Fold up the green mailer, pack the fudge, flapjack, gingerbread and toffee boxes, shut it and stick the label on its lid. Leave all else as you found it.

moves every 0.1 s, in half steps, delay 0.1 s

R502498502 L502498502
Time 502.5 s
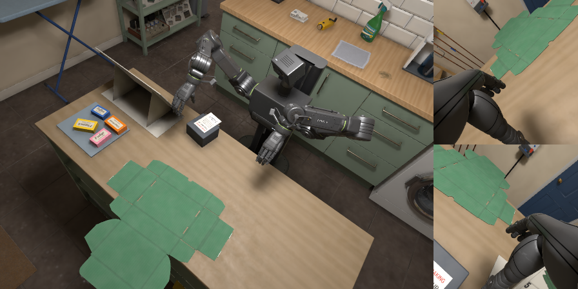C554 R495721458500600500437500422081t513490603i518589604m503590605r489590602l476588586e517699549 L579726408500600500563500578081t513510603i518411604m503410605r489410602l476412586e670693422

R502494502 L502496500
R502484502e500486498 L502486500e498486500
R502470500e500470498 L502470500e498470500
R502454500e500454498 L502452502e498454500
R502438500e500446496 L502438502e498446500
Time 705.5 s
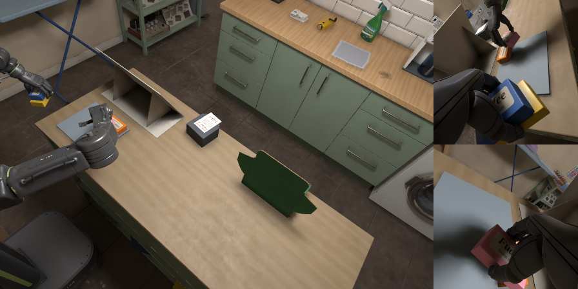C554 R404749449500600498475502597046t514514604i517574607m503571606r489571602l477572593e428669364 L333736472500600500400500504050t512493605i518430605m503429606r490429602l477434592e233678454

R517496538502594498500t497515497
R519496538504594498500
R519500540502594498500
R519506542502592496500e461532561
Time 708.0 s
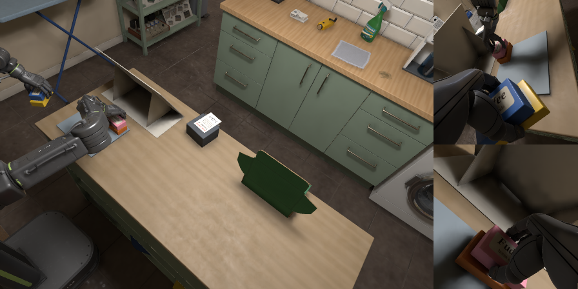C554 R412755461501600500562500578047t513513605i517574607m503571606r489571602l477575592e419676378 L333736472500600500400500504050t513493605i518430605m504430606r490429602l477434592e233677454

Rt500499500i500503500m500502500r500503500l500502499
Rt500498500i500503501m500502500r500503500l500502499
Rt500493500i500506500m500506500r500506500l500505498
Rt500485500i500512497m500509500r500509500l499509496
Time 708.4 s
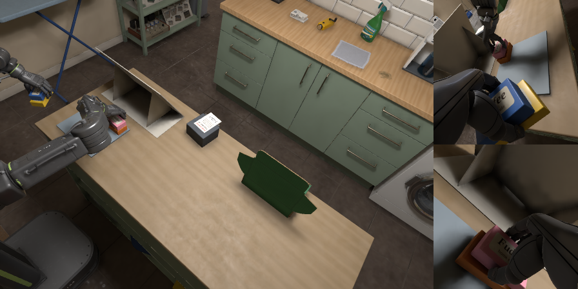C554 R412755461501600500562500578055t513509605i518579607m503575606r489575602l477575592e419676378 L333736472500600500400500504050t513493605i518430605m504430606r490429602l477434592e233677454

Rt500487500m500508499
Ri500506498l499505498
Ri500503499
Ri500502500
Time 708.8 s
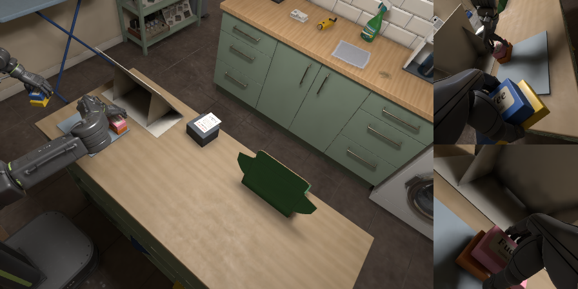C554 R412755461501600500562500578074t513497605i517585606m503582605r489583602l477581589e419676378 L333736472500600500400500504050t513493605i518430605m504430606r490429602l477434592e233677454

Ri500501500
R494506496i500499500
R494512496i500497500
R494520496i500496500
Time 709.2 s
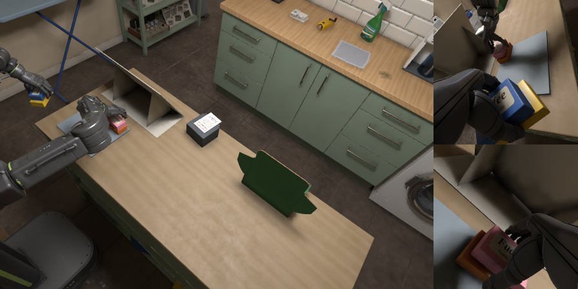C554 R411755461501600500562500578074t513496605i517584606m503583605r489583602l476582589e419676378 L333736472500600500400500504050t513493605i518430605m504430606r490429602l477434592e233677454

R494526498i500498500
R494530498
R494530498
R494522496
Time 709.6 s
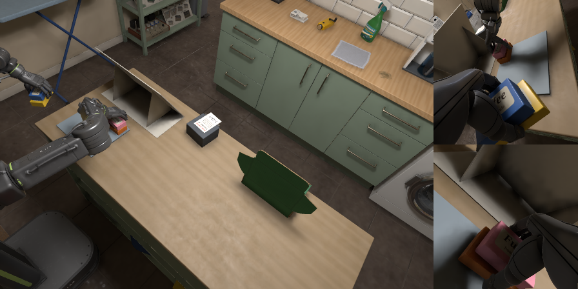C554 R411760461501600500562500578073t513496605i517582606m503583605r489583602l476582589e419679379 L333736472500600500400500504050t513493605i518430605m504430606r490429602l477434592e233677454

R496514496
R496506496
hold
hold
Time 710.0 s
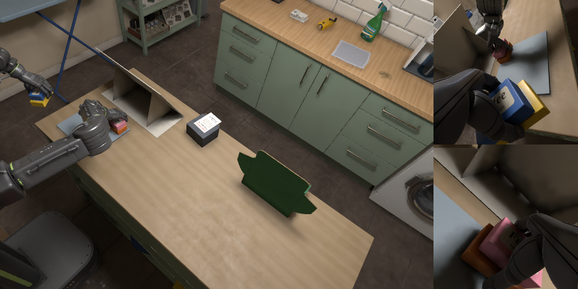C554 R412761461501600500562500578073t513496605i517582606m503583605r489583602l476582589e419680379 L333736472500600500400500504050t513493605i518430605m504430606r490429602l477434592e233677454

Rt500503500i500498500m500497500r500498500l500498501 Lt501480498i500511499m499507499
Rt500505500i500496500m500495500r500495500l500499500 Lt501479497i500512499
Rm500495500 Lt501478497
Rt500504500i500497500m500495500r500495500
Rt500504500i500497500m500495500r500495500l500502499
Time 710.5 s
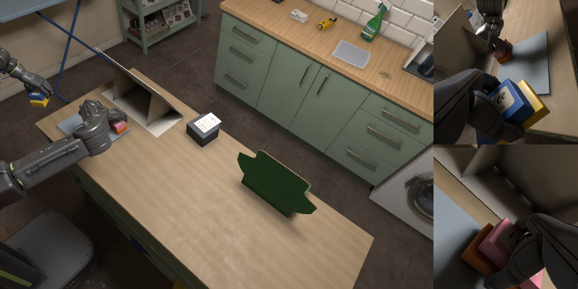C554 R412761461501600500562500578063t513501605i517578606m503577605r489578602l477579590e419680379 L333736472500600500400500504050t513492605i518430605m503430606r490429602l477434592e233677454

Rt500504500i500496500m500495500r500495500
Rt500504500m500495500r500495500
Rt500504500i500496500m500495500r500495500
Rt500499500i500497500m500495500r500495500
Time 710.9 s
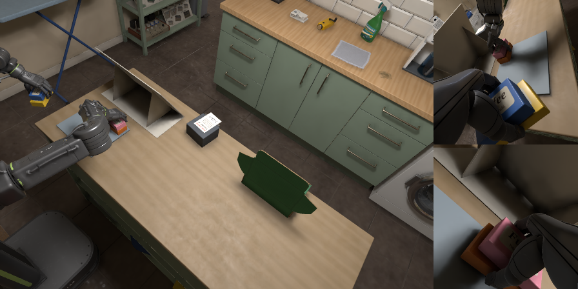C554 R412761461501600500562500578055t513505605i517574606m503571605r489571602l477579590e419680379 L333736472500600500400500504050t513492605i518430605m503430606r490429602l477434592e233677454

Ri500496500m500495500r500495500
Ri500496500m500501500r501500500
Ri500496500m500501500r500501500
Ri500496500
Ri500499500
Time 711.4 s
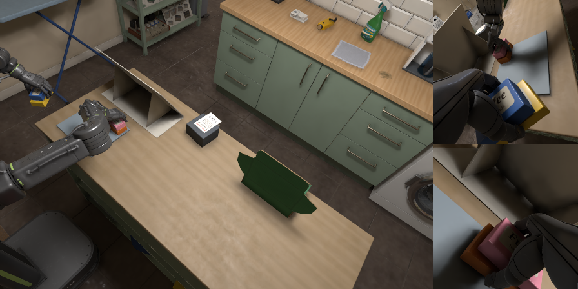C554 R412761461501600500562500578052t513504605i517569606m503569605r489569602l477579590e419680379 L333736472500600500400500504050t513492605i518430605m503430606r490429602l477434592e233677454

Rt500508500i500497500m500498500r500499500l500499501
Rt500517499i500493499m500496499r500498500 Lt500478497m501507499
Rt501523498i500489498m500494499r500497500
Rt501521498
Rt501522497i500487498m500492499r500497500l500495502
hold
Rl500496501
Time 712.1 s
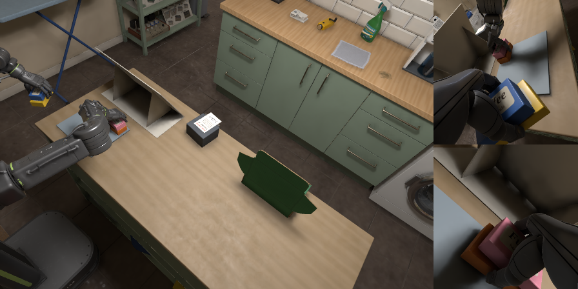C554 R412761461501600500562500578049t513506604i517568605m503568605r489569602l477576591e419680379 L333736472500600500400500504050t513493605i518430605m503430606r490429602l477434592e233677454

Ri500487498r500497499l500499500
Rl500502499
hold
hold
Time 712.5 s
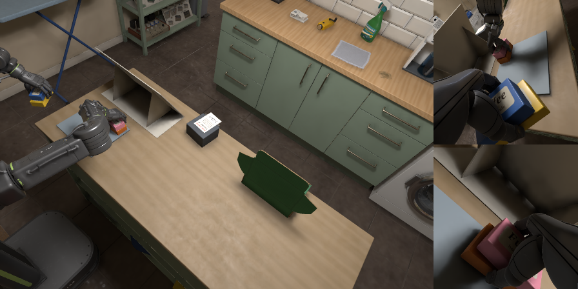C554 R412761461501600500562500578049t513506604i517568605m503568605r489568602l478573592e419680379 L333736472500600500400500504050t513493605i518430605m503430606r490429602l477434592e233677454

hold
hold
R496500496 L492500497
hold
Rt500522498l499501500
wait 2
R494484496e500502500
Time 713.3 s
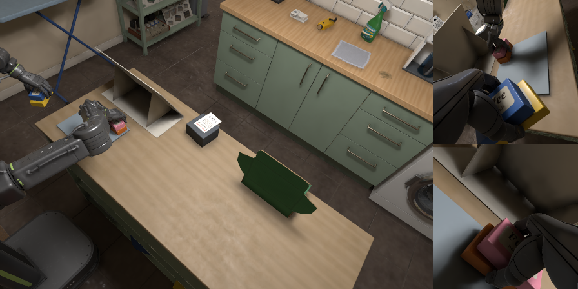C554 R412761461501600500562500578049t514506605i517568605m503568605r489568602l477574592e419680379 L333736472500600500400500504050t513492605i518430605m503430606r490429602l477434592e233678454

R495464494e502486496
R497438490
R497420482
R505420462500490500500
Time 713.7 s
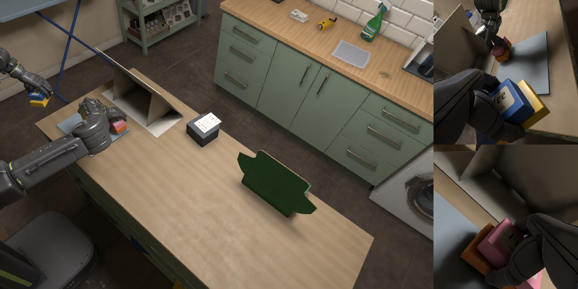C554 R412755460501600500562500578049t514506605i517568605m503568605r489568602l477574592e420674377 L333736472500600500400500504050t513492605i518430605m503430606r490429602l477434592e233678454

R513430441500480500500
R523450414498464500500e558472404
R529466392498454502500e564480383
R532478378498446502500e563490365
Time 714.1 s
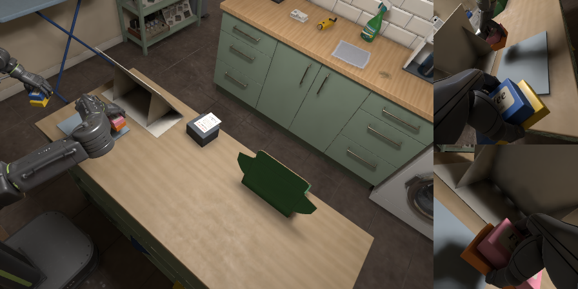C554 R415744451501600501552499585049t514506605i518568605m503568605r489568602l477574592e428667363 L333736472500600500400500504050t513493605i518430605m503430606r490429602l477434592e233678454

R532482372498442502500t499522497r501497500e560514350
R530484372498440500500e549522347
R530486372498440500500e537534344 L492500501
R530486374498440500500e522538351
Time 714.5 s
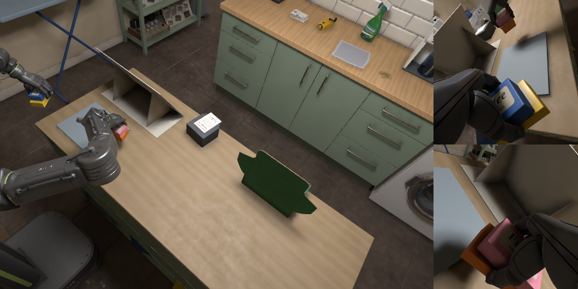C554 R421741431501600500523499597049t513506605i518568605m503568605r490568602l477574592e436668338 L333736472500600500400500504050t513493605i518430605m503430606r490429602l477434592e233678454

R530486376498442502500e510544354
R528482384498446502500e500544374
R527480394498450500500e493540391
R524478400498454500500e488534407
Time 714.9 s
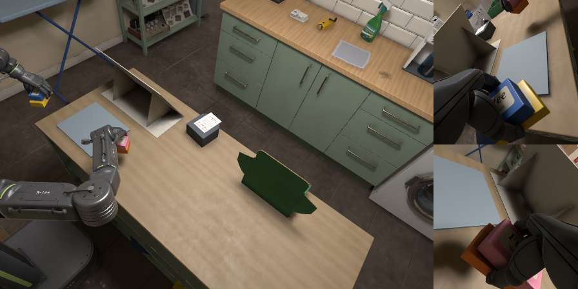C554 R427738412500600500492500600049t513506605i518567605m503568605r490568602l477574592e437674315 L333736472500600500400500504050t513493605i518430605m503430606r490429602l477434592e233677454

R524480408498458500500e484530422
R513484433500468502500e488522451
R505490462e494510477
R497496484e502506504
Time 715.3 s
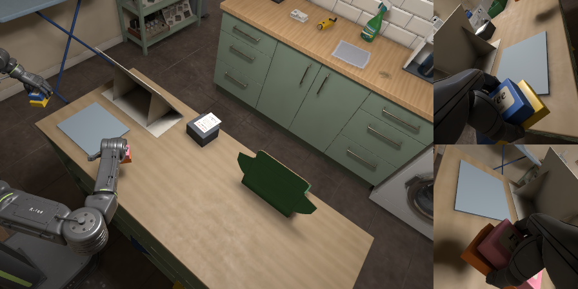C554 R431735399500600500472500596049t513506605i518567605m503568605r490568602l477574592e434677302 L333736472500600500400500504050t513493605i518430605m503430606r490429602l477434592e233678454

R495498494498498500500
hold
hold
hold
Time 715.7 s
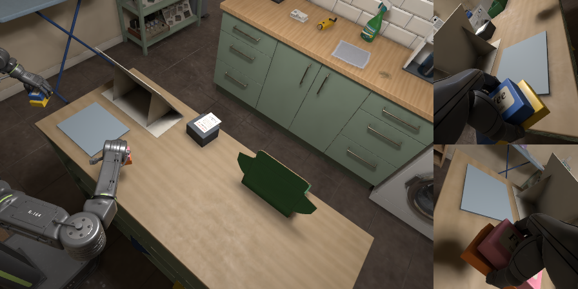C554 R432735398500600500470500595049t513506605i518567605m503568605r490568602l477574592e434677302 L333736472500600500400500504050t513493605i518430605m503430606r490429602l477434592e233677454

B500501499
B500504497
R492500499 B499508493
B499513489
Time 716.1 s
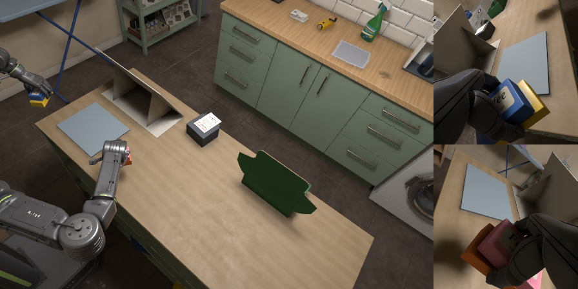C554 R431735397500600500471500596049t513506605i518567605m503568605r490568602l477574592e432677302 L333736473500600500400500505050t513492605i518430605m503430606r490429602l477434592e233677456

B499518486
B499522482
Lt499478497r501503500 B499526478
B499530475
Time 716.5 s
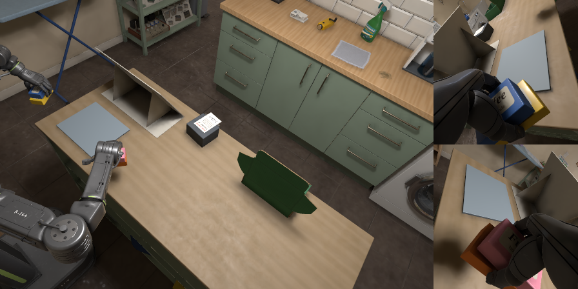C554 R426735396500600500476500597049t513506605i518567605m503568605r490568602l477574592e422677300 L332736476500600500400500510050t513492605i518430605m503430606r490429602l477434592e231677465

B499534472
Rt501522498i499488499m501493499r499497500 B499538469
B498543465
B498546462
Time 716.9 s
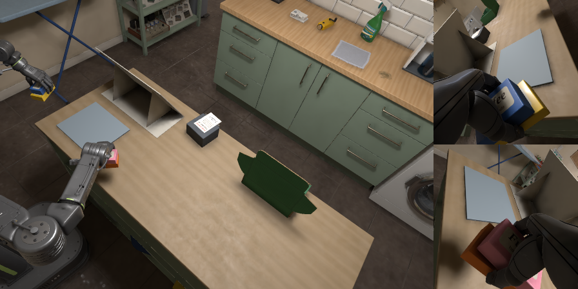C554 R417735395500600500485500599049t513506605i517568605m504568605r489568602l477574592e404677300 L331736483500600500402500519050t512492605i518430605m503430606r490429602l477434592e230677481

B499550459
B499553457
B499557453
B499561449
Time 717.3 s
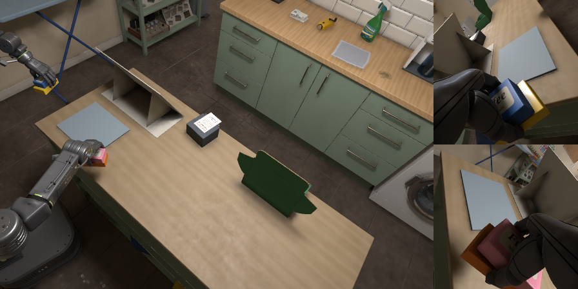C554 R405736398500600498498502600049t513506605i517568605m504568605r489568602l477574592e378678299 L331738497500600498405500531050t512492605i518430605m503430606r490429602l477434592e229677504

B498562449
Lt501478497i499512498m500507498 B497563448
R505502488 B497566446
L516508499 B499569443
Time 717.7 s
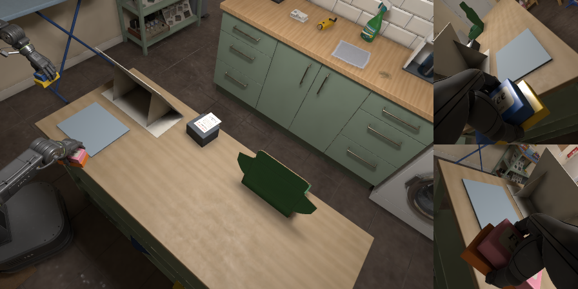C554 R385733396502600500513500599049t513506605i517568605m504568605r489568602l477574592e346679304 L327735505502600500411502546050t512493605i518431605m503430605r490429603l477434592e236676531

B501572441
B501573442
B501574441
R491494493 B499574439
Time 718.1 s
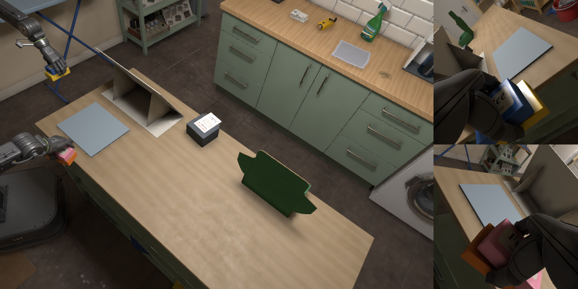C554 R374736400499600500531500595049t513506605i517568605m504568605r489568602l477574592e315679318 L337736519500600500421500561050t512493605i518430605m503430605r490429603l477434592e249675561

L482496495 B498575437
L488498497500502500500 B498576436
B499576436
Lt502478497m500507499 B499575438
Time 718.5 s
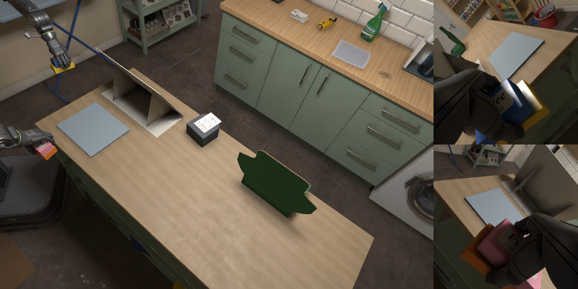C554 R352734405501600501548499588049t513506605i517568605m504568605r489568602l477574592e287678339 L338734529502600500434501576050t512493605i518430605m503430605r490429603l477434592e265675589

R525508518498500502500t499522497r501497500 B500575438
L517512517 B500576438
L500500506500498500500 B500575438
B499574439
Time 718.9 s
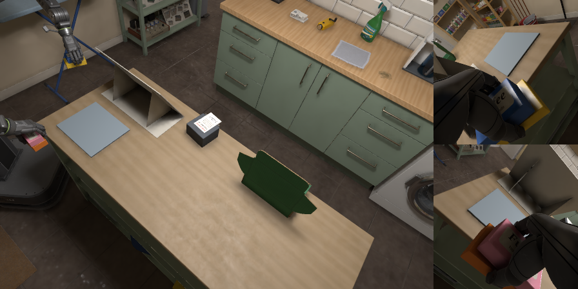C554 R342735419500600499564501577049t513506605i517568605m504568605r490568602l477574592e264678365 L351737543499600499449500586050t513493605i517430605m503430605r490430603l477434592e287676612

B499572440
B499571441
B499569443
B499568445
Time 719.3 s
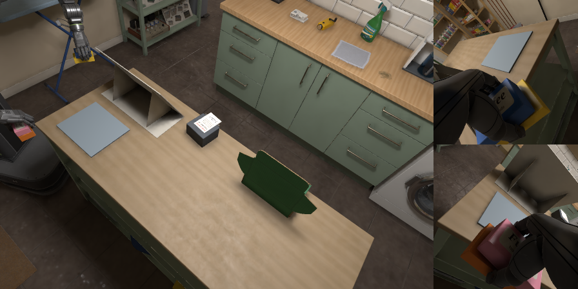C554 R329735430500600500576500565049t513506605i517568605m504568605r490568602l477574592e244678391 L360736550500600500465500594050t513493605i517430605m503430605r490430603l477434592e310675631

B499565447
L496496500 B498562448
B498559451
B499557453
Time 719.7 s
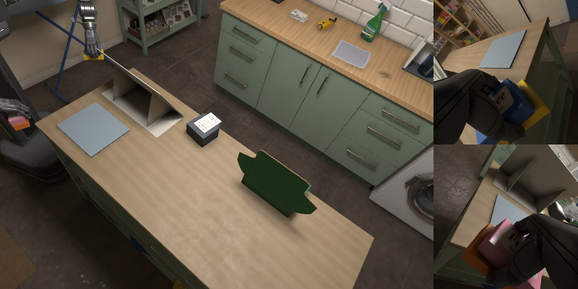C554 R321735443500600499585500552049t513506605i517568605m504568605r490568602l477574592e230678417 L369736557500600500480500598050t514493605i517430605m503430605r490430603l477434592e333676644

B499554456
B499550459
Lt499478497r500502500 B498547462
B498543464
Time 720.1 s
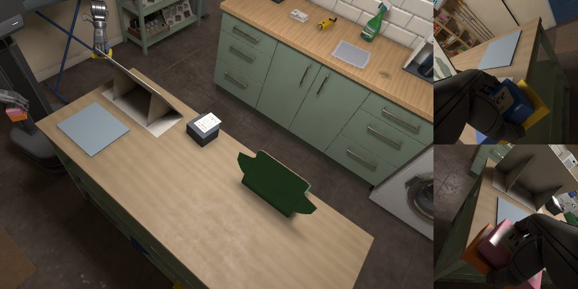C554 R316735454500600499591500541049t513506605i517568605m504568605r490568602l477574592e222678440 L379736561500600500492500600050t513493605i517430605m503430605r490430603l477434592e353676652

B499539467
B499535471
B498532474
B499527478
